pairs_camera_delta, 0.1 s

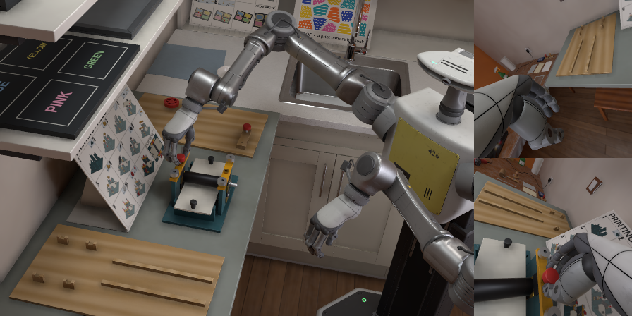R -171 -4 1794, -5 79 61, -69 42 -59, 22, tips 16 33 133, 26 71 135, 7 70 134, -11 45 63. L 211 214 1489, -6 79 60, 84 -28 46, 30, tips 15 -28 134, 25 -74 135, 7 -73 135, -11 -74 131. Base. Camera 1235, 6 -80 -60

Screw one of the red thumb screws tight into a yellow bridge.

R: position x=+0 y=+1 z=+0 rotation rx=-1.2 ry=+17.6 rz=+14.0 grip=-15 thumb thumb_x=+1 thumb_y=+20 thumb_z=-6 index index_x=-2 index_y=-10 index_z=-3 middle middle_x=+0 middle_y=-7 middle_z=-3 ring ring_x=+0 ring_y=+0 ring_z=-2 | L: position x=+0 y=+0 z=+0 grip=-1 thumb thumb_x=+0 thumb_y=+0 thumb_z=+0 index index_x=-1 index_y=-1 index_z=+0 middle middle_x=+0 middle_y=+1 middle_z=+0 ring ring_x=+0 ring_y=+0 ring_z=+0
